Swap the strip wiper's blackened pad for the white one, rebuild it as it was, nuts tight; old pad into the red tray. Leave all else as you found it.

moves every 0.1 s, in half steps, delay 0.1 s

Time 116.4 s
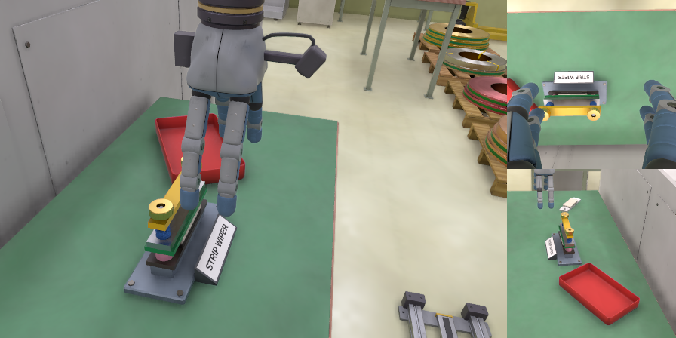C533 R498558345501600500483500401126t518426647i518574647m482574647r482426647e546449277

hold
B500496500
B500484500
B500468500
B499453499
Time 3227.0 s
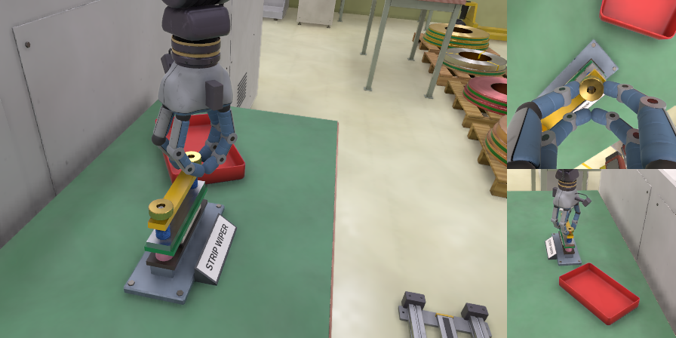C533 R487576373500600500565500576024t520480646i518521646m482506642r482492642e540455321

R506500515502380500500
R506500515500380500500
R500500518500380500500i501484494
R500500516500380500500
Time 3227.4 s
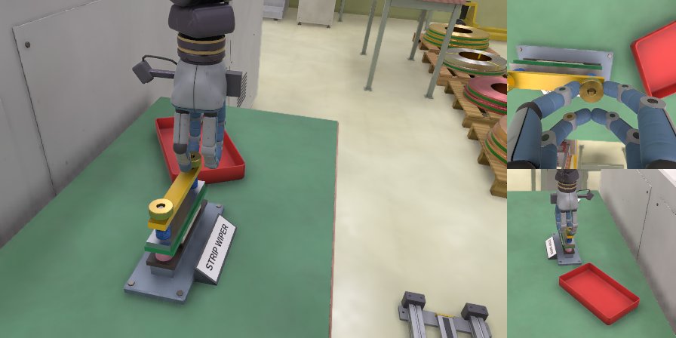C533 R487576376500600500488500599024t520481646i518520646m482506642r482492642e540455323

R496500517502382500500i501485495m500499500r500501500
R489500513500382500500i501484495
R489500513500380500500
R487500512500380500500t498510497i501485495
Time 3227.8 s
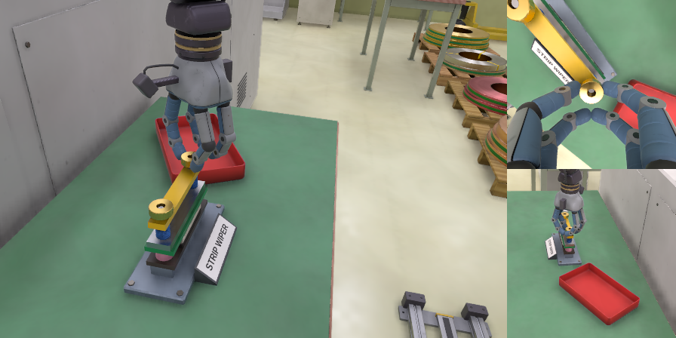C533 R486576379500600500419500558023t520481646i518520646m482506642r482492642e538457325

R485500510502380502500t498509497i501487496m500499500r500501500
R483500506502380502500i502487496m500501500r500500501
R482500502502382500500t499509497i502488496r500499500
R482498498502382500500t499508498i502490497m500502501r500498501
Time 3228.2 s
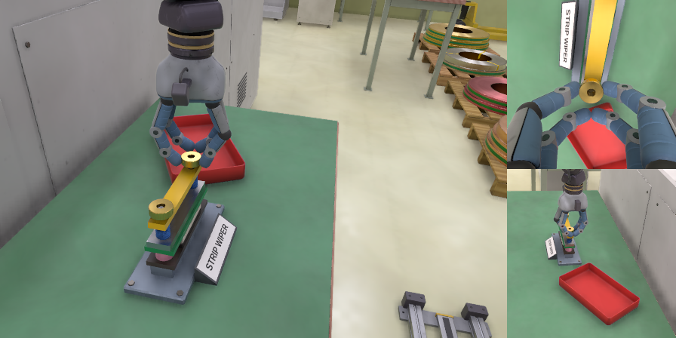C533 R482576380500600500402500480024t519480646i518520646m482507642r482491643e537458326

R483500492500380500500t499507498i502492498m500504502r500496501
R485500490500380502500t499508498i502490497m500502501r500498501
R486500487502382502500i502490497r500499500
R490498483502382502500t500508497i502490497
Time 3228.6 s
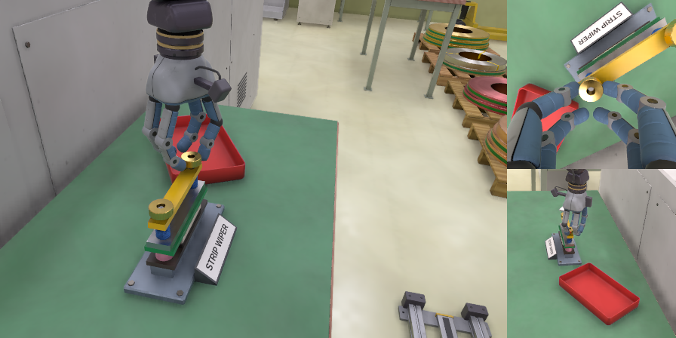C533 R480576378500600500449500414025t519480647i518520646m482509644r482489644e536458325

R492500483502380500500i502491497m500501500r500499500
R498500480500380500500t500507498i502493498m500503501r500498501
R500500482500386500500t499508497i502491497m500501500r500499500
R504500485500404500500t499510496i502488496m500497499r500503499
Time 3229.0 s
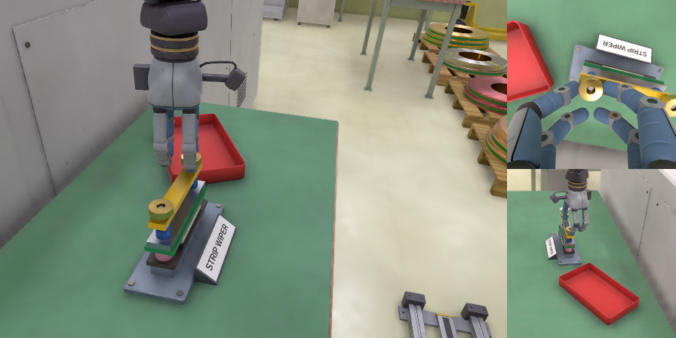C533 R479576375500600500528500404025t519479647i518520646m482511644r482488644e535457323

R505500489500428500500t499511496i502488496m500496498
R503500494500460500500t499512496i502485495m500495498r500505498
Rt500512496i502485495m500496498r500504498
Ri502485495r500503499
